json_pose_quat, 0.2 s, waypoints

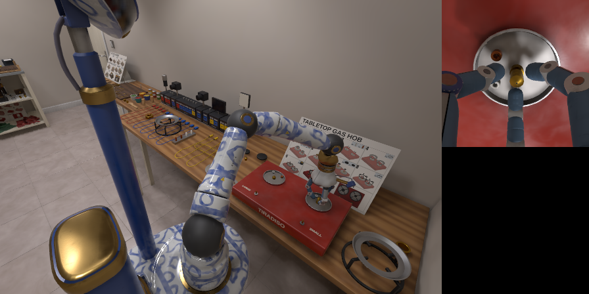R 572 -65 87, 3 -9 -100, -96 27 -6, 26, tips 0 -22 146, 18 11 147, -18 10 147. Base. Camera -114 -292 731, 51 65 -56, 79 -61 1
{"arm": {"position": [0.572, -0.065, 0.087], "rotation": [0.014, 0.604, -0.795, 0.045], "gripper": 0.026, "thumb": [0.000, -0.022, 0.146], "index": [0.018, 0.011, 0.147], "middle": [-0.018, 0.010, 0.147]}, "base": [0.000, 0.000, 0.000]}

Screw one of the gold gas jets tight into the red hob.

{"arm": {"position": [0.572, -0.067, 0.088], "rotation": [0.007, 0.776, -0.629, 0.048], "gripper": 0.027, "index": [0.018, 0.010, 0.147], "middle": [-0.018, 0.010, 0.146]}}
